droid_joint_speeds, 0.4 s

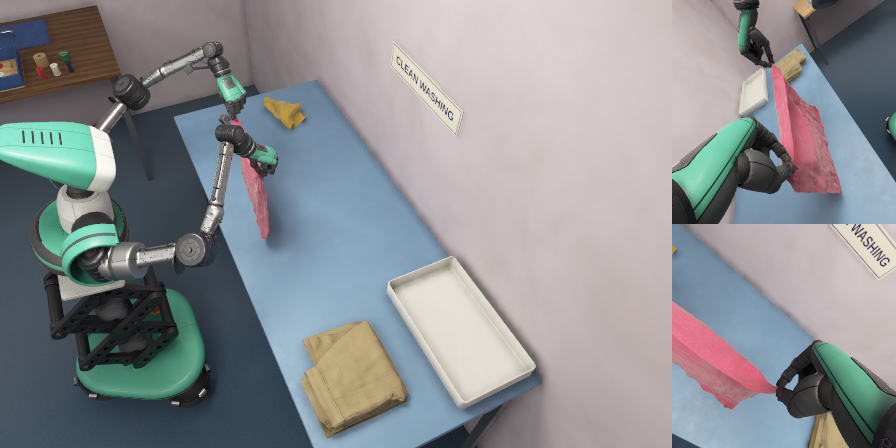R joints 111 31 -59 79 69 -105 39, 579 -143 1185, -10 -1 -99, 99 4 -10, 0, tips 13 43 122, 17 54 124, 7 45 63, -10 43 56, -22 42 51. L joints 126 33 -90 54 130 -92 -50, 580 167 1184, 0 0 -100, -18 98 0, 0, tips 16 -42 123, 16 -55 124, 6 -45 63, -10 -43 56, -22 -42 51. Torso joints 206. Base. Camera 281 -1250 2320, 29 57 -77, 90 -43 2

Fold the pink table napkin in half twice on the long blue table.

[0.05, -0.04, 0.01, -0.07, -0.03, -0.01, -0.03, 1.00, 0.000, 0.000, 0.000, 0.000, 0.000, 0.000, 0.000, 0.000, 0.000, 0.000, 0.000, 0.000, 0.000, 0.000, 0.000, 0.03, -0.10, 0.01, -0.18, 0.00, -0.08, -0.04, 1.00, 0.000, 0.000, 0.000, 0.000, 0.000, 0.000, 0.000, 0.000, 0.000, 0.000, 0.000, 0.000, 0.000, 0.000, 0.000, 0.000, 0.000, 0.000, 0.000]
